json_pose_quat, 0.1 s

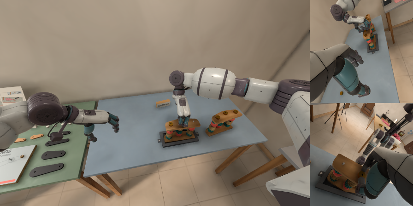R 524 -291 945, 0 1 -100, -98 19 0, 9, tips 25 37 133, 26 79 135, 9 54 92. L 500 119 1029, 0 0 -100, -34 94 0, 79, tips 22 -8 153, 34 -107 155, 9 -108 155. Camera 138 -21 1528, 69 -19 -70, -27 -96 0
{"right": {"position": [0.524, -0.291, 0.945], "rotation": [0.004, -0.637, 0.771, 0.002], "gripper": 0.009, "thumb": [0.025, 0.037, 0.133], "index": [0.026, 0.079, 0.135], "middle": [0.009, 0.054, 0.092]}, "left": {"position": [0.500, 0.119, 1.029], "rotation": [0.002, 0.175, -0.985, 0.001], "gripper": 0.079, "thumb": [0.022, -0.008, 0.153], "index": [0.034, -0.107, 0.155], "middle": [0.009, -0.108, 0.155]}}

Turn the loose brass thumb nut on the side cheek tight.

{"right": {"position": [0.523, -0.292, 0.943], "rotation": [0.001, -0.503, 0.864, -0.001], "gripper": 0.000, "thumb": [0.026, 0.052, 0.127], "index": [0.028, 0.066, 0.128], "middle": [0.009, 0.053, 0.088]}, "left": {"position": [0.499, 0.119, 1.028], "index": [0.034, -0.108, 0.155]}}
